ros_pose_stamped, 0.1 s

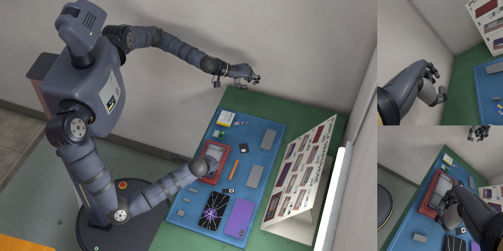R 457 -17 37, -6 -1 -100, 21 98 -2, 0, tips 17 36 106, 19 55 108, 7 44 68, -10 41 61, -21 40 55. L 569 397 150, 43 15 -89, -86 -23 -45, 13, tips 17 -27 106, 17 -66 108, 7 -44 74, -10 -40 66, -22 -39 60. Camera 719 -955 1548, -20 60 -78, 96 26 -5
right_pose: {position: {x: 0.4574, y: -0.0167, z: 0.0369}, orientation: {x: -0.104, y: -0.994, z: 0.007, w: 0.028}}
right_gripper: {position: 0.0000}
right_thumb: {thumb_x: 0.0175, thumb_y: 0.0360, thumb_z: 0.1064}
right_index: {index_x: 0.0187, index_y: 0.0549, index_z: 0.1079}
right_middle: {middle_x: 0.0067, middle_y: 0.0442, middle_z: 0.0682}
right_ring: {ring_x: -0.0095, ring_y: 0.0406, ring_z: 0.0611}
right_little: {little_x: -0.0214, little_y: 0.0399, little_z: 0.0548}
left_pose: {position: {x: 0.5694, y: 0.3970, z: 0.1504}, orientation: {x: -0.773, y: 0.590, z: -0.131, w: 0.194}}
left_gripper: {position: 0.0130}
left_thumb: {thumb_x: 0.0171, thumb_y: -0.0270, thumb_z: 0.1063}
left_index: {index_x: 0.0173, index_y: -0.0664, index_z: 0.1079}
left_middle: {middle_x: 0.0066, middle_y: -0.0436, middle_z: 0.0738}
left_ring: {ring_x: -0.0098, ring_y: -0.0401, ring_z: 0.0658}
left_little: {little_x: -0.0217, little_y: -0.0390, little_z: 0.0596}

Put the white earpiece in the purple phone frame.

right_pose: {position: {x: 0.4573, y: -0.0165, z: 0.0318}, orientation: {x: -0.108, y: -0.993, z: 0.009, w: 0.035}}
right_thumb: {thumb_x: 0.0178, thumb_y: 0.0375, thumb_z: 0.1050}
right_index: {index_x: 0.0187, index_y: 0.0527, index_z: 0.1069}
right_middle: {middle_x: 0.0067, middle_y: 0.0443, middle_z: 0.0683}
right_ring: {ring_x: -0.0096, ring_y: 0.0408, ring_z: 0.0615}
right_little: {little_x: -0.0212, little_y: 0.0399, little_z: 0.0546}
left_pose: {position: {x: 0.5695, y: 0.3971, z: 0.1504}, orientation: {x: -0.773, y: 0.590, z: -0.131, w: 0.194}}
left_gripper: {position: 0.0132}
left_thumb: {thumb_x: 0.0168, thumb_y: -0.0276, thumb_z: 0.1064}
left_index: {index_x: 0.0168, index_y: -0.0664, index_z: 0.1078}
left_middle: {middle_x: 0.0066, middle_y: -0.0436, middle_z: 0.0739}
left_ring: {ring_x: -0.0098, ring_y: -0.0401, ring_z: 0.0655}
left_little: {little_x: -0.0215, little_y: -0.0390, little_z: 0.0596}
